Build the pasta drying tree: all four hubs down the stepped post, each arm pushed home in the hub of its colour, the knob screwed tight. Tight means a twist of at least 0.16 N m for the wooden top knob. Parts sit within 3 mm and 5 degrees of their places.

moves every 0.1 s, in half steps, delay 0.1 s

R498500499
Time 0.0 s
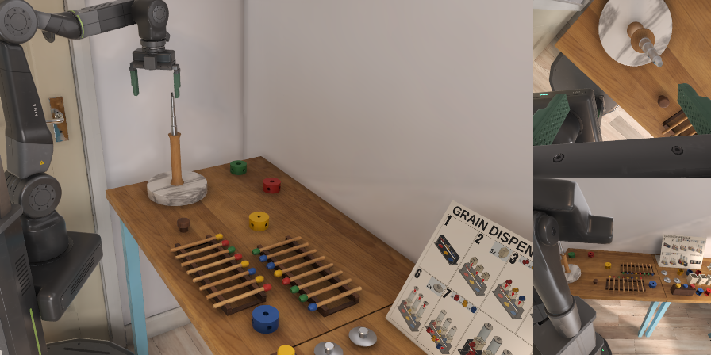C526 R423615625500600500599500488110e353552564

R498494499
R498484499e500484500
R500470500e500468500
R500456500e500458500
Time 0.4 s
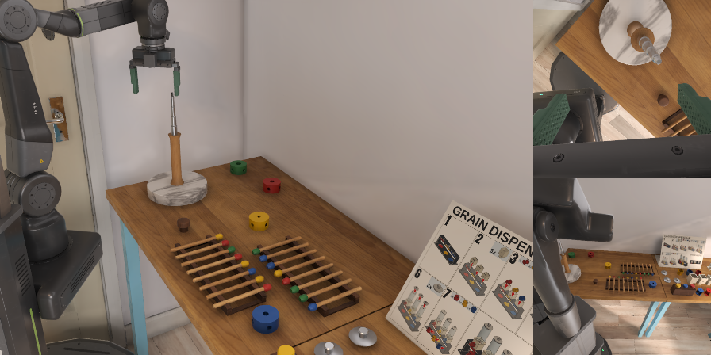C526 R423612624500600500599500488110e353551564

R497446501e500458500
R497448501e500458500
R498456499e500458500
R498462499e500458500
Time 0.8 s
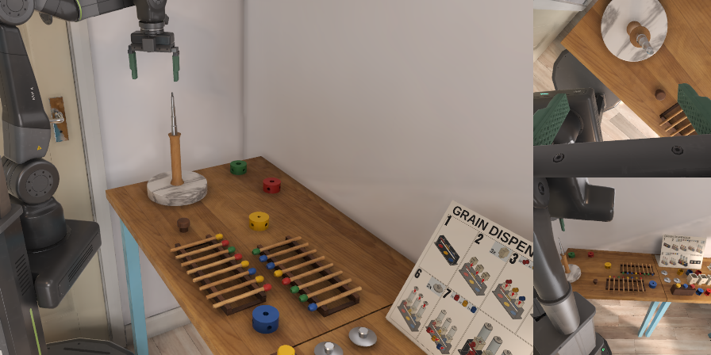C526 R423602625500600500599500488110e353542564

R498460499e500458500
R498458499e500458500
R500458500e500458500
R500458500e500458500
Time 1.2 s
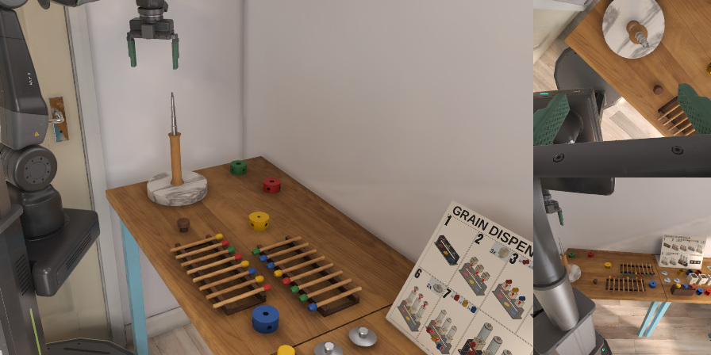C526 R423593625500600500599500488110e353533564

R498462499e500458500
R498472499e500458500
R498486499
hold
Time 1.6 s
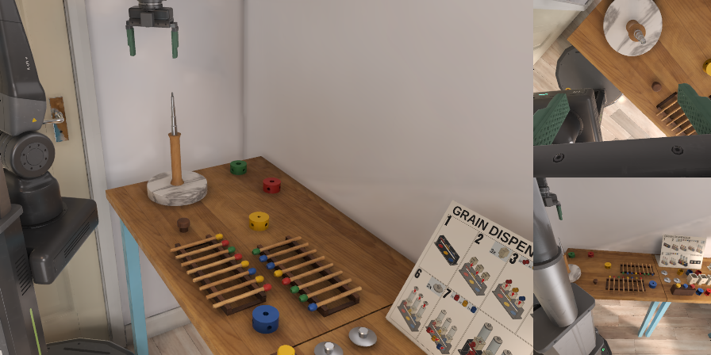C526 R423586625500600500599500488110e353524564

hold
hold
hold
R484500502
R467502505500498500500
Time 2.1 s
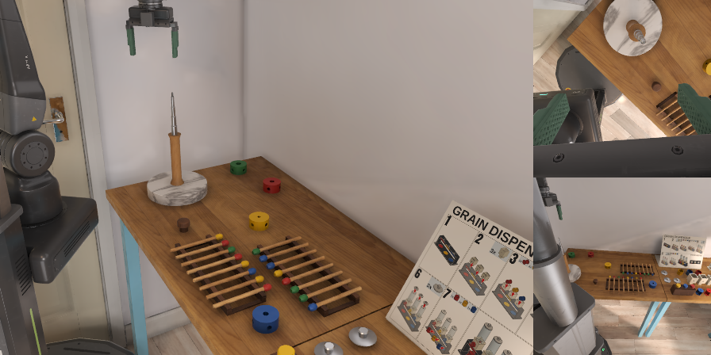C526 R423586624500600500599500488110e353523564

R437504509500494500500
R410506515500490500472
R384508519500488500500
R370510521500488500500
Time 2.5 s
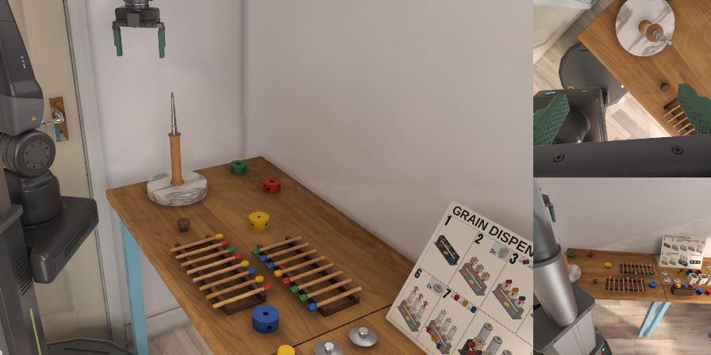C526 R411587627500600500600500492110e349523558

R363512522500486500500
R363512522499486502500
R363514522501486503500
R363514522501486503500
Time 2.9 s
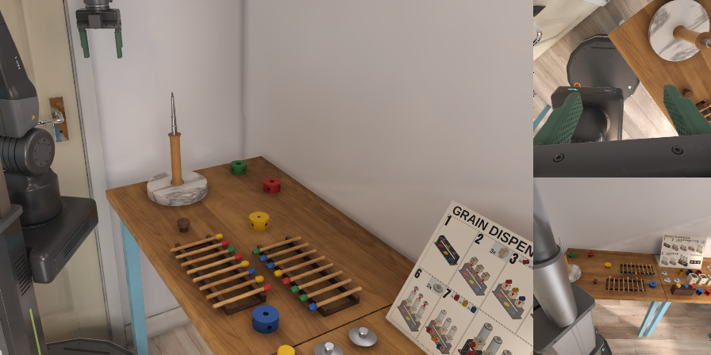C526 R382589631501600499600499502082e347524547

R362514520501486503500
R364512520501486503500
R376510517501488503500
R396510513499492502500
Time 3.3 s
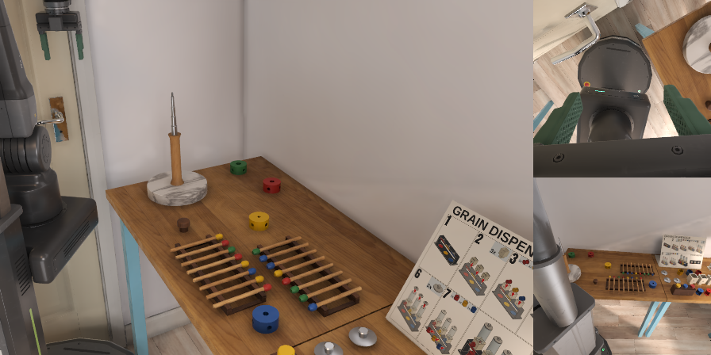C526 R353592636501600500599499513082e353524544

R428508510499494502500
R456504506501496503500
R481500504
hold
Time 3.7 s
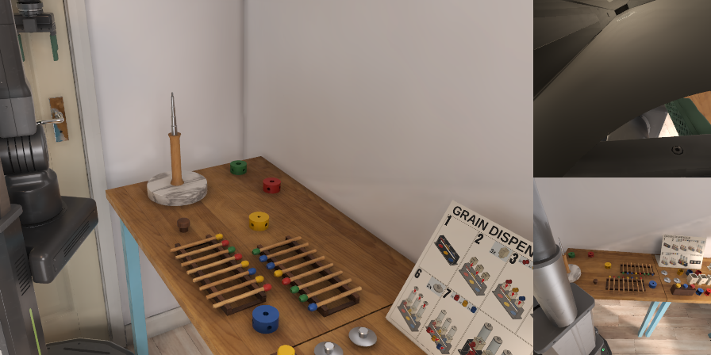C526 R336594638501600500598499518082e355524548

R500500500
hold
hold
B500500495
B501500485
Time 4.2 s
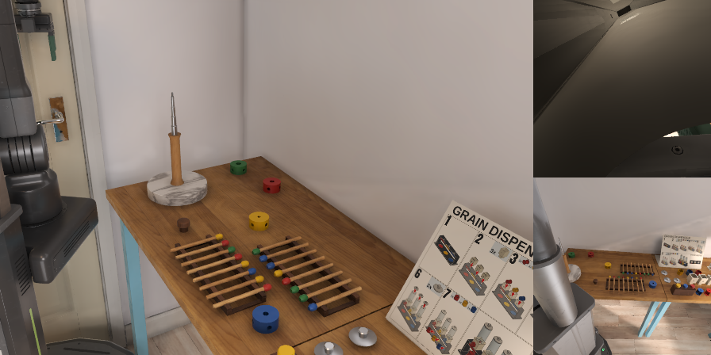C526 R336594638500600500598500518082e355524548

B502500474
B502500465
B502500456
B503500447
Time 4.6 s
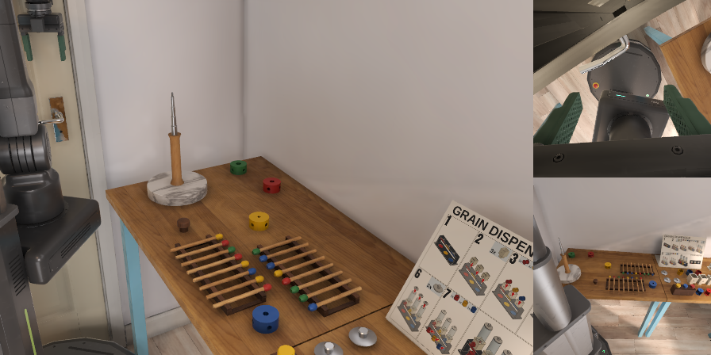C526 R344594639500600500600500509082e355524548

B504500439
B504500433
B504499428
B505499424
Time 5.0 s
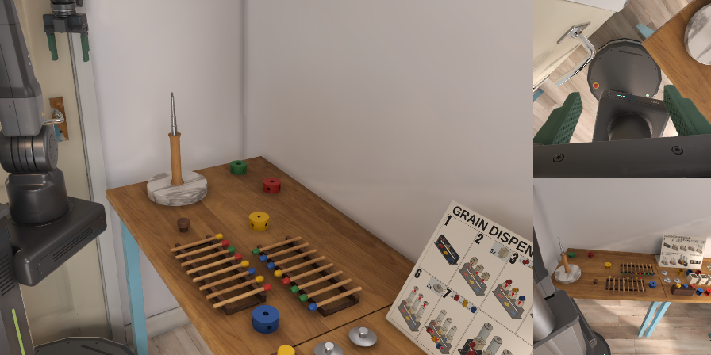C526 R364594640500600500599500487082e356524548

B505500421
B505500420
B505500420
B505500422
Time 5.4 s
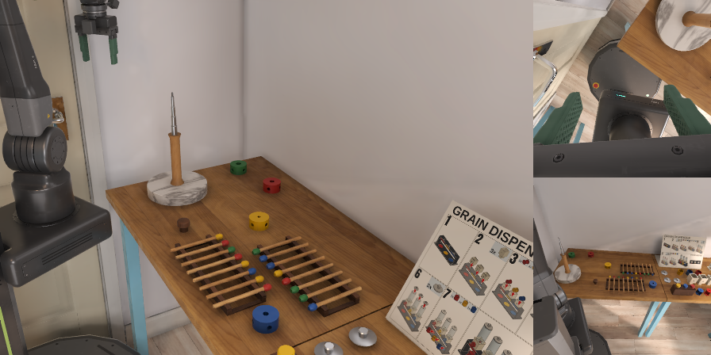C526 R384594636500600500594500467082e357524548

B504500425
B504499430
B504499435
B503500442
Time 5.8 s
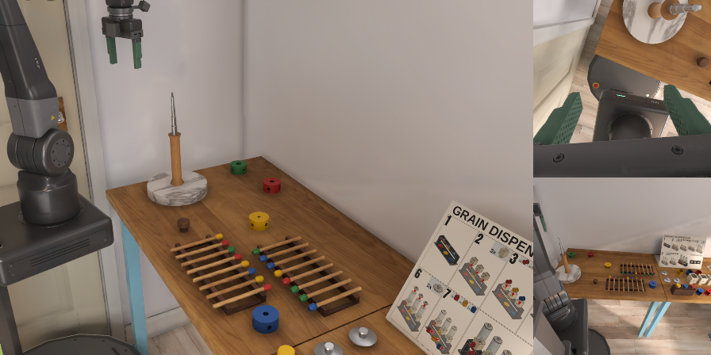C526 R404594627500600500585500447082e358524548

B503500450
B502500459
B502500469
B501500479
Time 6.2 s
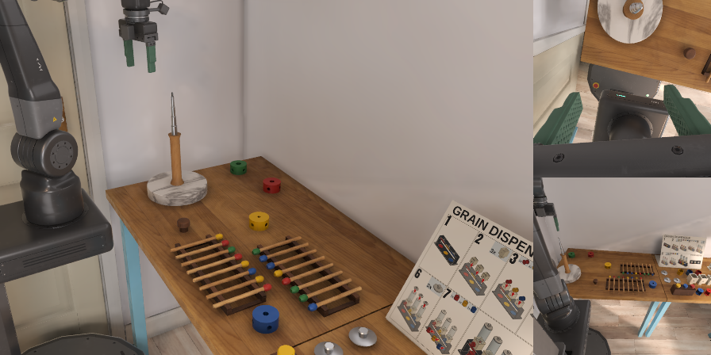C526 R415594620500600500576500435082e358524548

B501500489
hold
hold
R502500501
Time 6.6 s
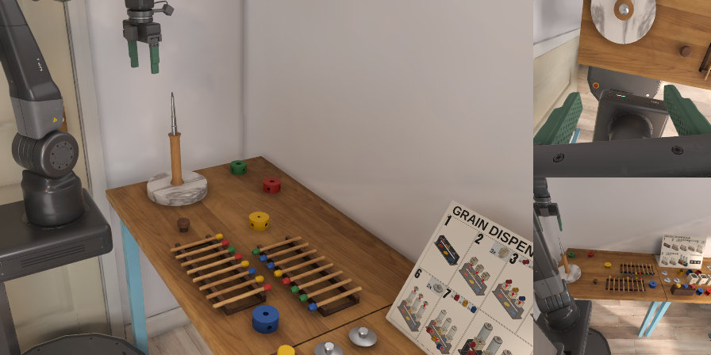C526 R418594618500600500574500433082e358524548

R508506508501498498500
R519514517503494499500
R534528533503488497500
R551542547507484494500
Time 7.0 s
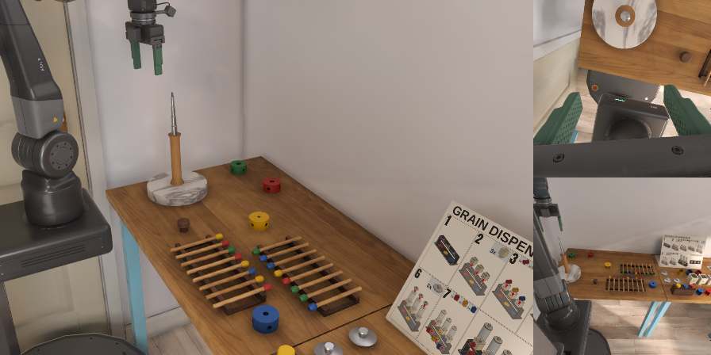C526 R420596621501600501576500436082e360523550

R566556562510480491500
R577566569513476490500
R580574571516472489500
R579578568519472491500
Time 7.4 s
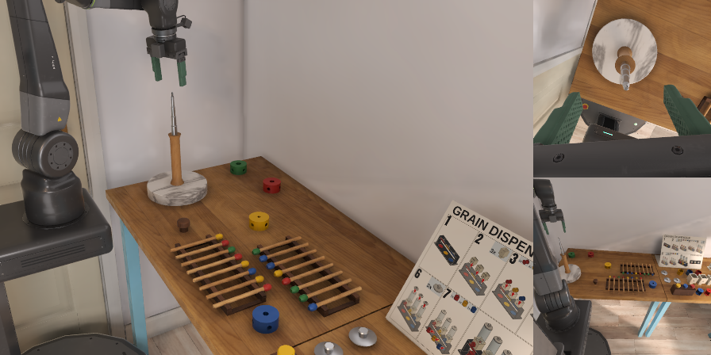C526 R435609634506599509586500449082e368523564

R576580565522470490500
R574584559522470490500
R572588554524470491500
R571592551526468492500
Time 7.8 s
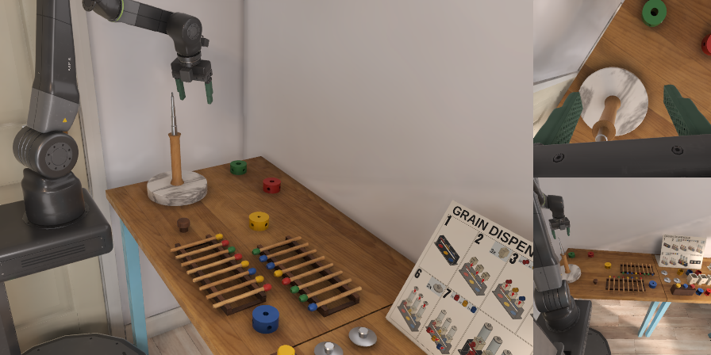C526 R451627648508596526595501469082e381526580

R568594543527468492500
R565598540528468495500
R562598534528468497500
R559600529528468497500
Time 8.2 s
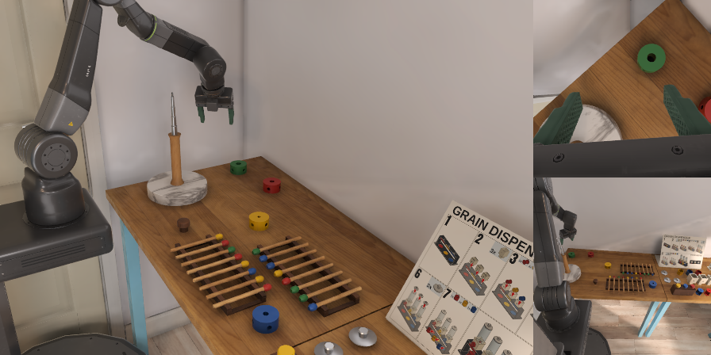C526 R466648658502589545600501493082e400534593

R557600523527468499500
R555600520525468502500
R545590516523470503500
R537574510519476502500
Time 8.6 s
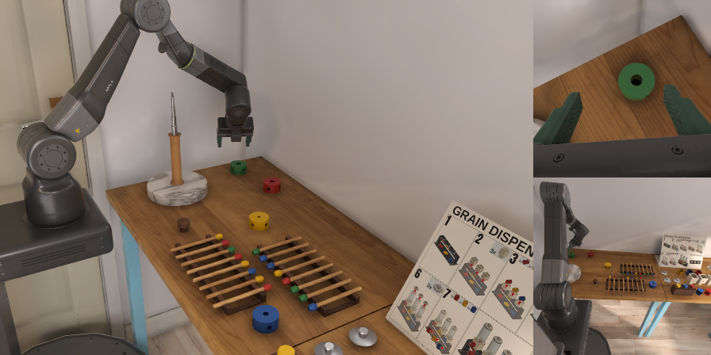C526 R478670663489579560599501517082e424551601

R524548504513484501500
R514528502506490501500
R506512501
hold
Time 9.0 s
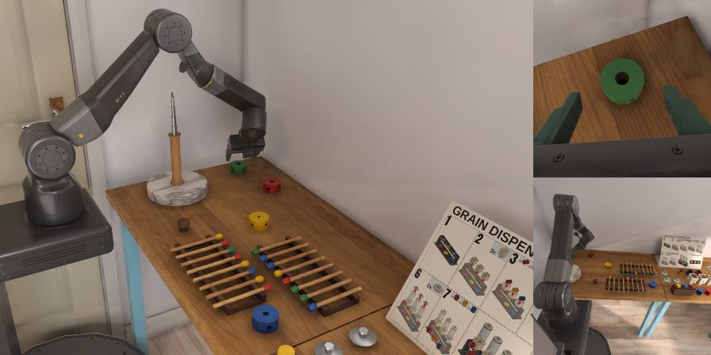C526 R483680665481574564596500528082e437564604

hold
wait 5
R497506503
R493516510
R490532522
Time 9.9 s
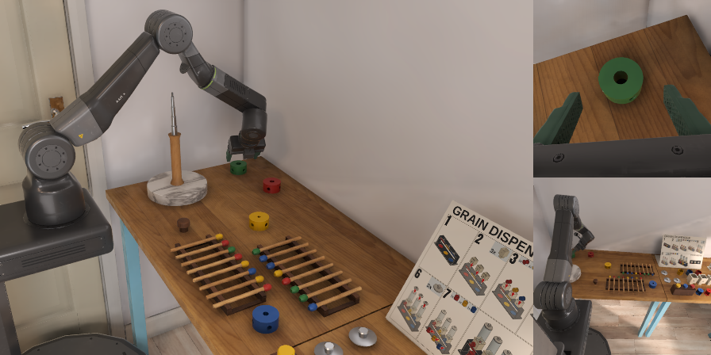C526 R483681665481575564596500528082e438565604

R488544532
R486548536
R488540532
R490528522
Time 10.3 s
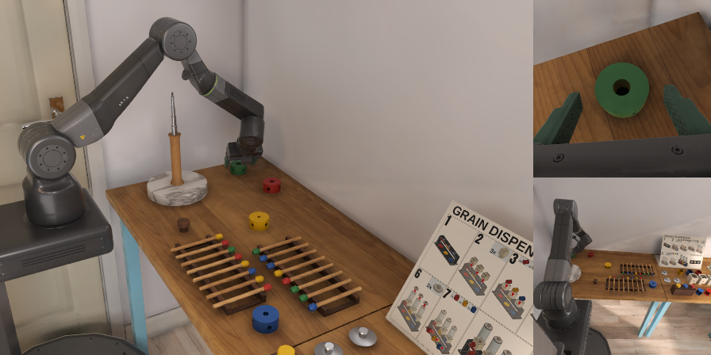C526 R481689671481575564596500528082e439571610

R492516514
R498506505
hold
hold
